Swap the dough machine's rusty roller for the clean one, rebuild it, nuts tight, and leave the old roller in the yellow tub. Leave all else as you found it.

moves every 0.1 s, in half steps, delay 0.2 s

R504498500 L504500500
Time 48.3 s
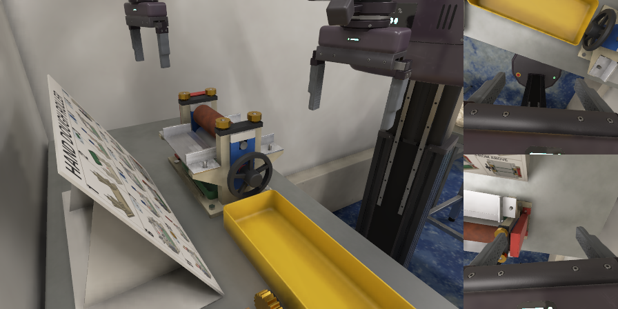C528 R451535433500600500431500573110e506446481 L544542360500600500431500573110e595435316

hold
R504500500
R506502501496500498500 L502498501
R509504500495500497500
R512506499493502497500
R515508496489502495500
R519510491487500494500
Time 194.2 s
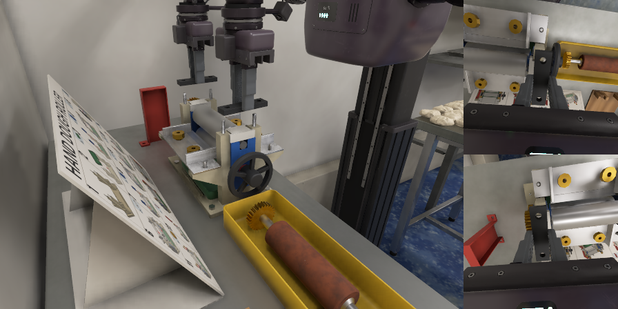C528 R478544425501600500545500411023e482451496 L503544380501600500550499413023e561453338

L504498500
hold
R502500501
R500502500 L500502500
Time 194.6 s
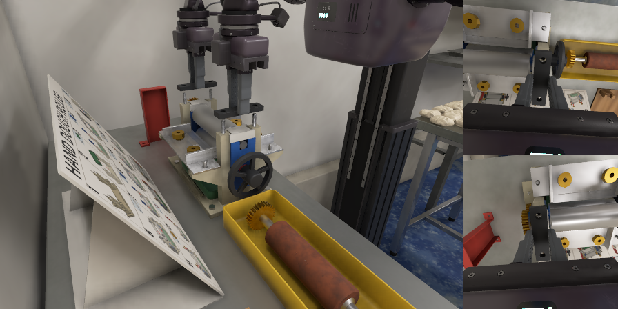C528 R478546424500600500547500412023e481452495 L502546380500600500548500412023e560454339

R502504501 L501504498
R504506502 L503506499
R504508502 L504508502
R502508501 L504508502
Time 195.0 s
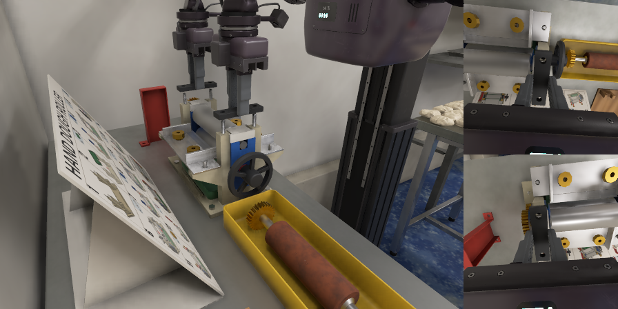C528 R478547424500600500547500412023e481452495 L502547380500600500548500412023e560454339

R502508501 L502508501
R503508499 L502508501
R503510499 L503508499
R504510502 L503508499
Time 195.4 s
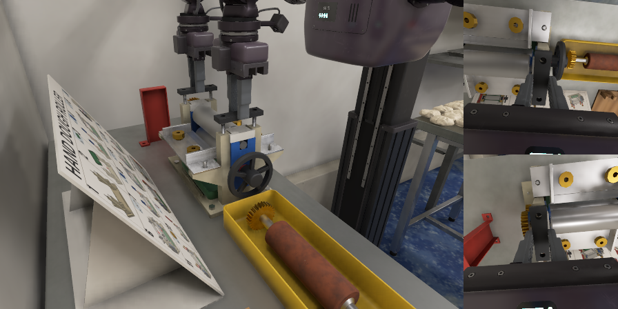C528 R478549424500600500547500412023e481453495 L502549380500600500548500412023e559455339

R504508502 L504510502
R502508501500498500500 L504510502
R502508501 L502508501
R502508501 L502508501
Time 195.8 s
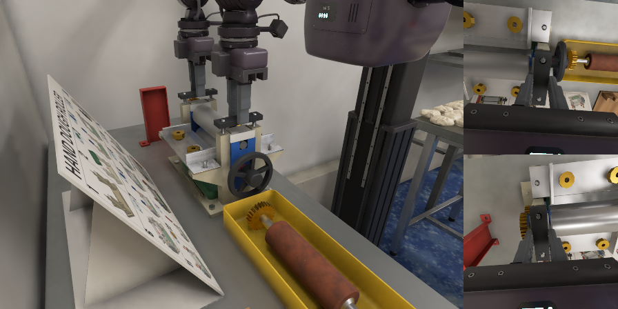C528 R478551424500600500547500412023e480455494 L502551380500600500548500412023e558456338

R502508501 L503508499
R504508502 L504508500
R504508502 L502506501
L502504501
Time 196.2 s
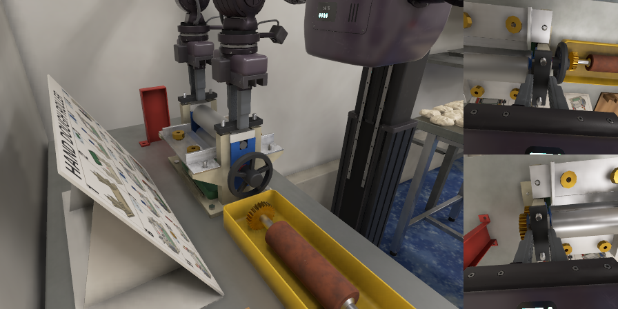C528 R478554424500600500548500412023e479456493 L502554380500600500548500412023e558457338

R503500499
hold
hold
R502498501500502500518 L502500501501500498518
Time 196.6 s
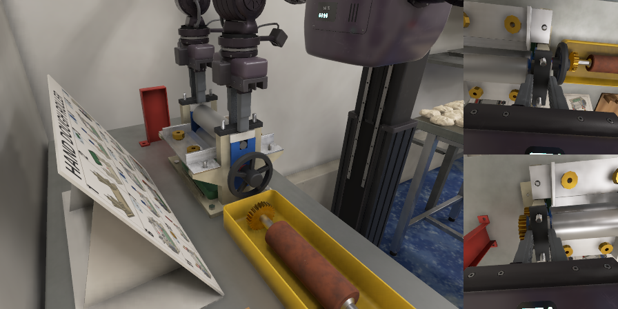C528 R478555424500600500548500412023e479456493 L502555380500600500548500412023e557458338

L502498501
hold
hold
hold
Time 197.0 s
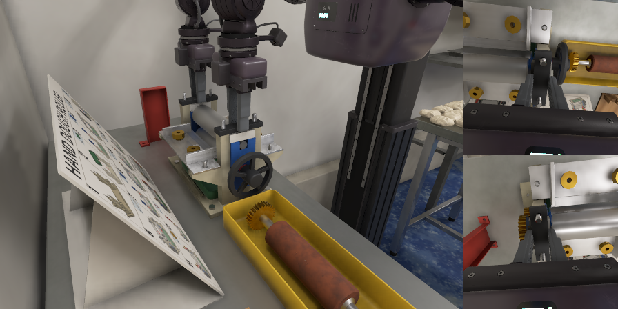C528 R478555424500600500547500412030e479456493 L502554380501600500548500412023e557458338

hold
hold
R502498501
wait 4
L504498502
hold
L504500500
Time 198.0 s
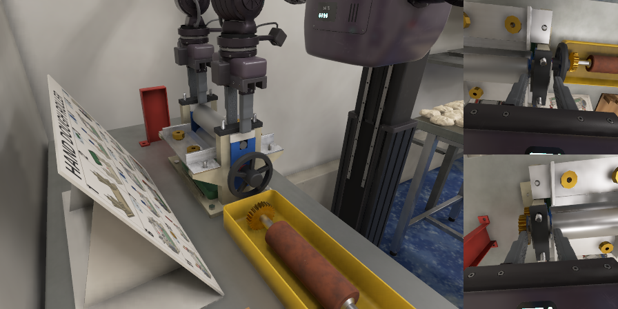C528 R478555424500600500547500412041e479456493 L502554380501600500548500412041e557458338

hold
hold
R502482501 L502482501
R501464498500502500500 L503466504499496502500
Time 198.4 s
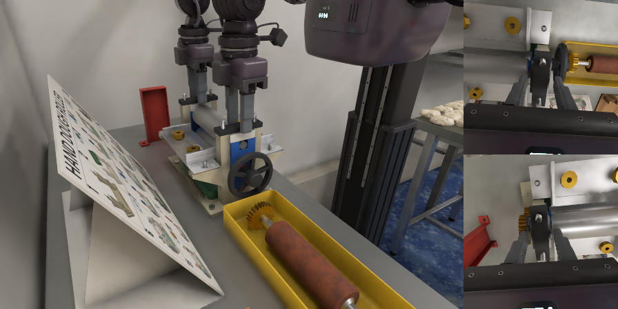C528 R478555424500600500547500412041e479456493 L502555380501600500548500412041e557458338

R500456491500514500500 L506458510499484502500
R494460484500532500500e509486486 L512462517500470500500
R489472473500556500500e503494475 L516476527500448500500e500480513
R484488464500576500500e495508464 L517490534500428500500e494482517
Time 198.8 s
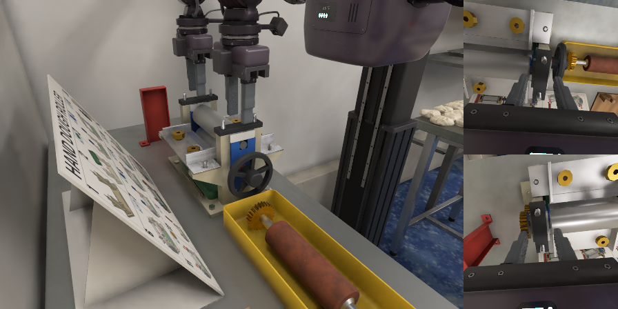C528 R478549423500600500543500410041e480454494 L502549381500600500552500415041e559456338

R483498461500588500500e493516459 L518500537500418500500e487502509
R483502461500592500500e501504456 L520506538500412500500e487504509
R485506462500592500500e501504456 L521510536500410500500e485498513
R487508463500590500500e495518458 L522512539500410500500e482508509
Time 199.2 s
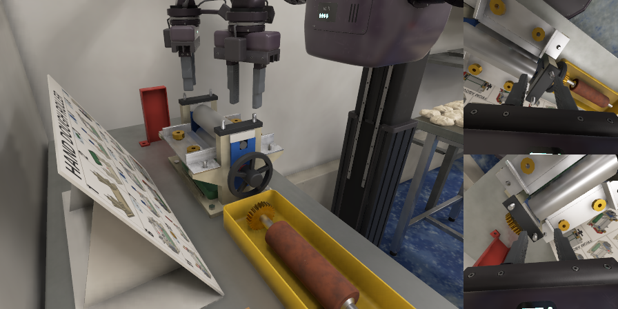C528 R474545416500600500491500400041e480455488 L506546388500600500587500450041e558453340

R485522462500588500500e490532456 L522520542500412500500e475524506
R482534463500580500500 L522530539500418500500e471532504
R487548472500558500500 L514542531500438500500e471534504
R494556484500532500500 L512550521500460500500e475532506
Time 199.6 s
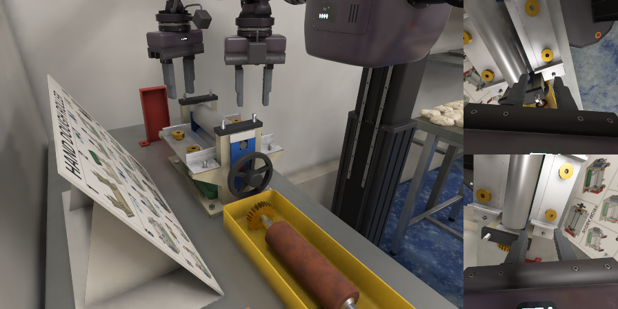C528 R470548407501600500430500429041e480458479 L510549396500600500599500515041e554455342

R499548493499514502500 L507544512500480500500
R502532501 L505532504
R504516502 L504516502
R504504502
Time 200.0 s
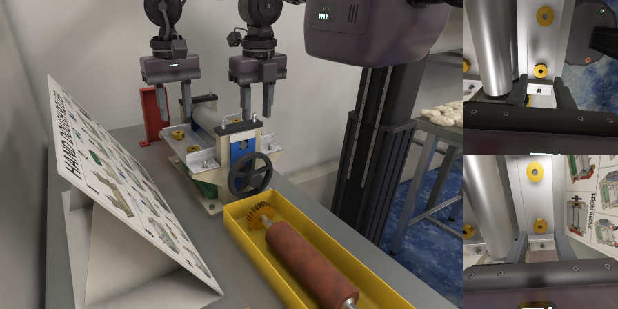C528 R468559403501600500412501453041e478465473 L512559401500600500588500547041e549462344

hold
hold
R502510501 L503512499500502500500
R502524501 L501524498500504500500
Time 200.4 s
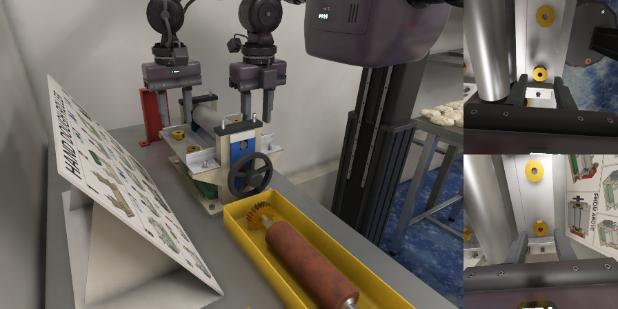C528 R468561403500600500412500453041e477467473 L512561401500600500588500547041e548463344

R502530501 L500530500
R502528501 L501530503
R504522502 L504524502
R504514502500500500480 L503514499502500501480
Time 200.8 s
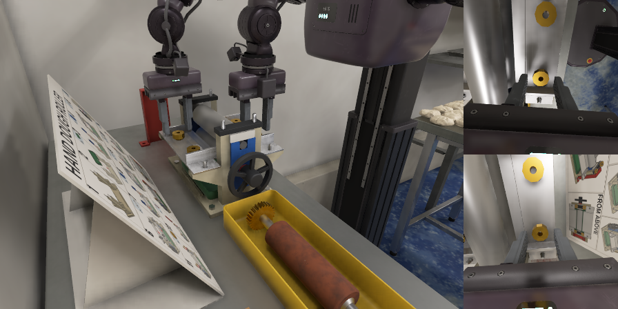C528 R468567403500600500412500453041e477469472 L512567401501600500589500546041e547466344

R503508504 L502506501
L502502501
R502500501 L502500501
hold
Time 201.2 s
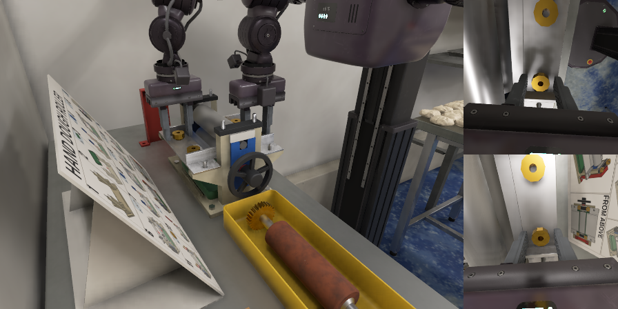C528 R468570403500600500412500453041e476471472 L512570401500600501589499546039e546468344

hold
hold
R502498501500500500492 L502500501500500500492
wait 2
R502488501 L502488501
R502474501 L502476501
R502462501 L504464502
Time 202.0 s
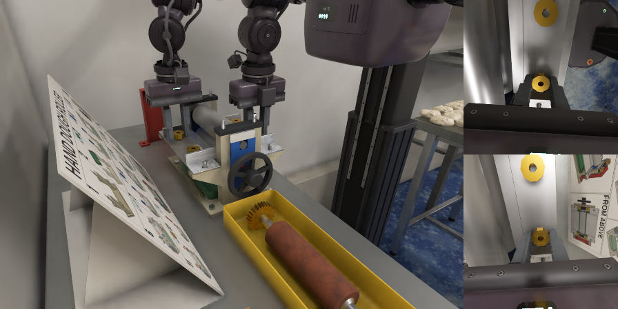C528 R468570403500600500412500453026e476471472 L512570401501600501589499546026e546468344

R504456502500498500500 L504458502
R505444504500482500500e510466502 L503456499
R505438509500462500500e514456509 L503458499498496499500
R503446512500436500500e513458510 L501454494498486499500e516472499
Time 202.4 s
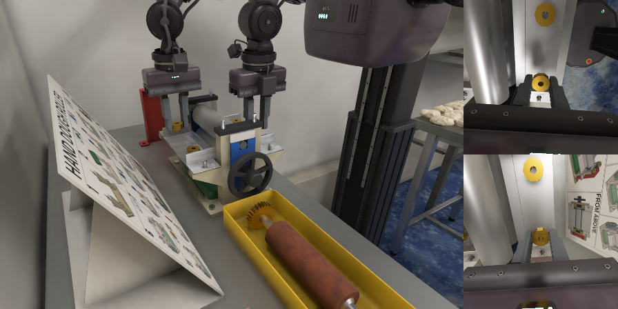C528 R468563403500600500412500452026e477468473 L512563401500600501589499546026e548465343

R505462518500412500500e514464509 L501450489500474500500e522462499
R505476518500402500500e512466508 L499454484500462500500e526462497
R504484515500400500500e513470506 L498462481500452500500e520478494
R503488512499400502500e514472504 L499472479500446500500e520480496
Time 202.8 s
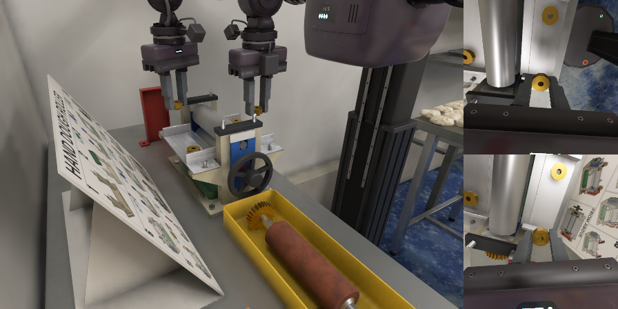C528 R468552405501600500443500418026e480458476 L512553399501600500584500555026e552458343

R505488513499400502500e514474504 L499482479500446500500e519480498
R504488515500400500500e516474503 L500486482500446500500e513490495
R504488515500400500500 L500488482499444502500e508504493
R504488515500400500500e507488508 L500490482499444502500e508508488
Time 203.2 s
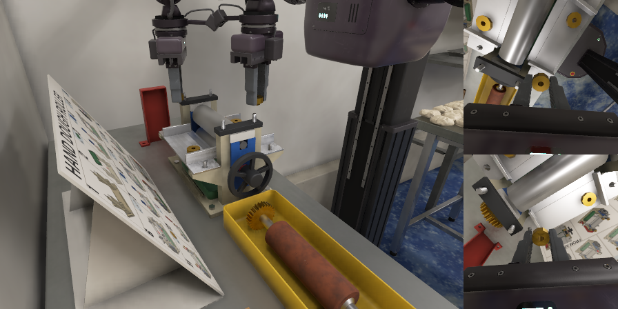C528 R469549408500600500516500401026e483452478 L511547395501600500556499583026e557453342

R505488513500400500500e503492508 L500492482500444500500e507506490
R505488513500400500500e500498509 L498492481500444500500e510490498
R504488515500400500500e502494510 L498492481500444500500e511488501
R504490515500398500500e499498511 L500492480500448500500e509498495
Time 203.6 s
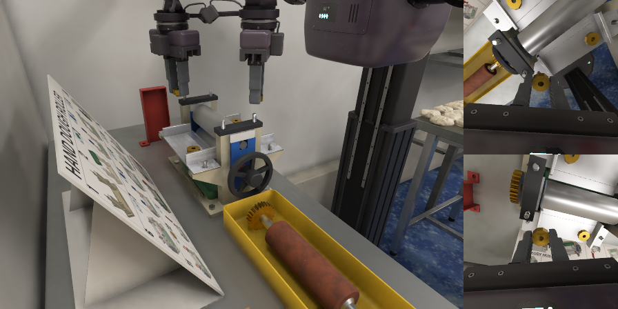C528 R469547411500600500580500439026e485447480 L511545391500600500517500599026e560453339

R504488515500398500500e503494508 L501494483500452500500
R504488515500400500500e501498512 L501500485500460500500
R505488513500400500500e504494511 L500506487500468500500
R504488515500400500500e501498512 L500512491500480500500
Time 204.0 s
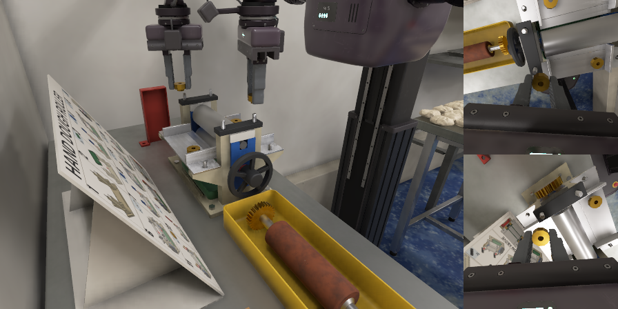C528 R470544415500600500599500512026e486446484 L510543387500600500477500597026e562452338

R503488517500400500500e503494512 L502512496500490500500
R503494517500406500500 L503508499
R506502516500416500500
R506516511500440500500
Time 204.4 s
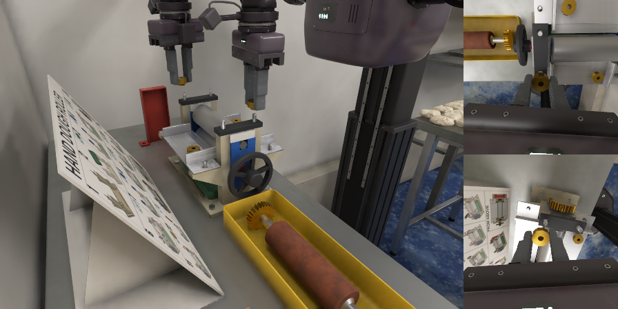C528 R470542418500600500563500577026e486445487 L510546384500600500461500592026e563454337

R504526506500466500500
R503518504500484500500
R502506501
hold
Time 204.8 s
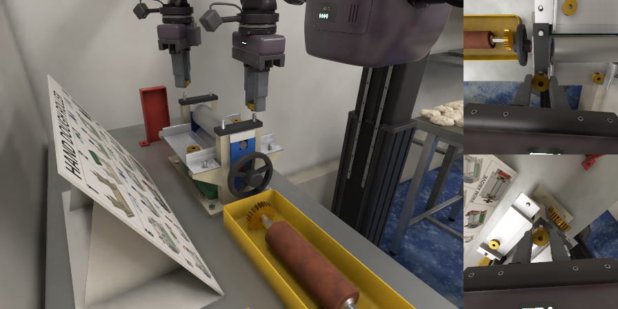C528 R471545420500600500522500598026e487443488 L510546384500600500460500592026e562454336

hold
hold
hold
L502498501500506500500
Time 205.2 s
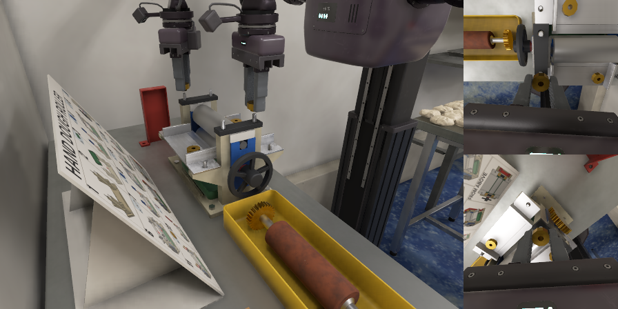C528 R471546420500600500520500598026e487444488 L510546384500600500460500592026e562454337

R502502501 L502500501500518500500
R504504502 L502502501500528500500
R504506502 L502502501497530501500
R502508501 L502502501497522501500
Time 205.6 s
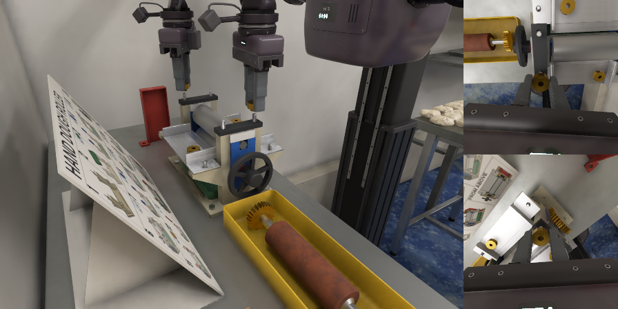C528 R471546420500600500520500598026e487444488 L510546384500600500466500594026e562454337

R502510501 L503506504500510500500
R502508501 L504508502
R502508501 L502508501
R502508501 L502508501
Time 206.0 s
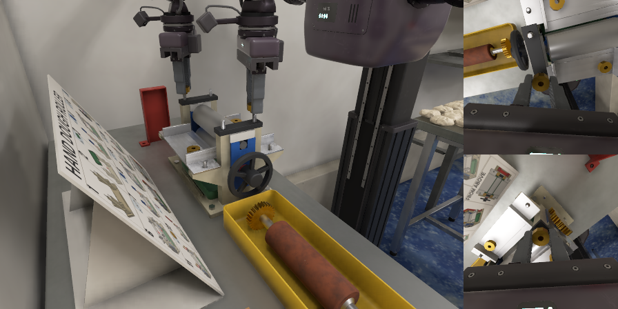C528 R471548420500600500520500598026e486445487 L510548384500600500482501598026e562454337

R502510501 L502508501
L502508501
R502502501 L502510501
L502508501
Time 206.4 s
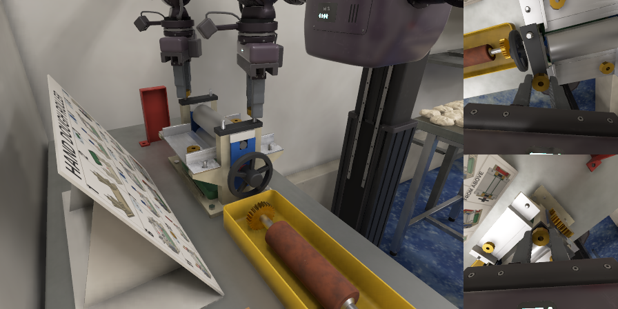C528 R471551420501600500520500598026e486446486 L510550384500600500482500598026e561455337

hold
hold
R502502501500550500500 L502504501500550500500e498488508
R502502501500600500500e474540514 L502504501500600500500
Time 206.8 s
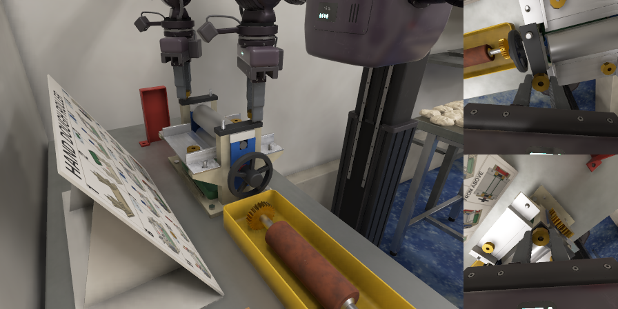C528 R471551420500600500520500598026e485446486 L510551384500600500482500598026e561456337

R502502501500616500500 L502504501500618500500
R502502501500618500500 L502504501500620500500e499482515
R502502501500620500500 L502504501500620500500
R502502501500620500500 L501504503500620500500e499478517
